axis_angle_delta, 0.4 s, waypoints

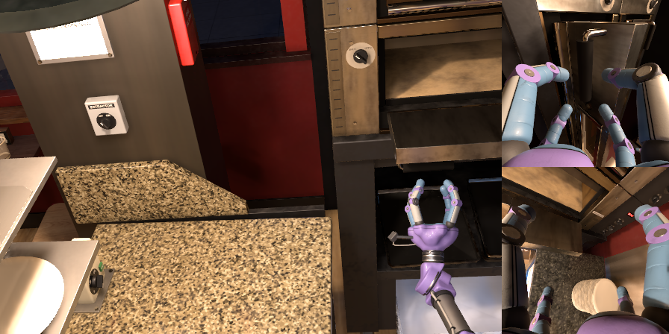R 465 -696 1531, 59 -61 -52, -74 -68 -5, 195, tips 0 -110 179, 109 0 179, 0 109 179, -109 0 179. L 852 29 1103, 72 -34 60, -13 79 60, 80, tips 0 50 179, 50 0 179, 0 -50 179, -50 0 179. Camera -387 718 2303, 79 -12 -61, -25 -96 -14

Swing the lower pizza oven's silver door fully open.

right position: 0.0 0.0 0.0; rotation: -0.32 0.38 -0.87 0.1
left position: -3.6 1.9 -3.4; rotation: 0.06 -0.77 -0.64 2.5; gripper: 8.1; thumb: 0.0 0.0 0.0; index: 0.0 0.0 0.0; middle: 0.0 0.0 0.0; ring: 0.0 0.0 0.0
